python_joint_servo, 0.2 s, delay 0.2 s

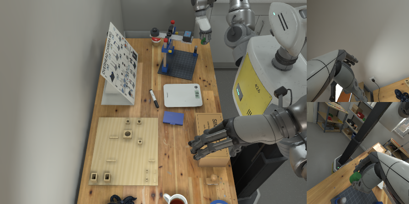R joints 43 122 -128 94 -19 62 1, 75 -633 178, 0 1 -100, -16 99 1, 23, tips 15 30 134, 26 68 136, 7 69 135, -11 46 60. L joints 62 106 5 133 -87 87 -122, 383 287 659, 49 3 -87, -87 -1 -49, 104, tips 9 10 133, 25 -112 135, 6 -113 135, -11 -113 131. Torso joints 925. Base. Camera 571 541 1229, -9 -58 -81, -99 16 0
right.servo_j([0.756, 2.128, -2.235, 1.648, -0.327, 1.090, 0.021])
right.gripper.move(0.023)
right.move_thumb(0.015, 0.030, 0.134)
right.move_index(0.026, 0.068, 0.136)
right.move_middle(0.007, 0.069, 0.135)
right.move_ring(-0.011, 0.046, 0.060)
left.servo_j([1.080, 1.850, 0.086, 2.316, -1.522, 1.526, -2.133])
left.gripper.move(0.104)
left.move_thumb(0.009, 0.010, 0.133)
left.move_index(0.025, -0.112, 0.135)
left.move_middle(0.006, -0.113, 0.135)
left.move_ring(-0.011, -0.113, 0.131)
torso.move(0.925)
base.move(0.000, 0.000, 0.000)

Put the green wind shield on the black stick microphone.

right.servo_j([0.543, 1.952, -2.192, 1.489, 0.085, 1.102, -0.042])
right.gripper.move(0.008)
right.move_thumb(0.015, 0.047, 0.129)
right.move_index(0.024, 0.058, 0.133)
right.move_middle(0.006, 0.062, 0.132)
right.move_ring(-0.011, 0.046, 0.061)
left.servo_j([1.067, 1.836, 0.110, 2.316, -1.525, 1.544, -2.135])
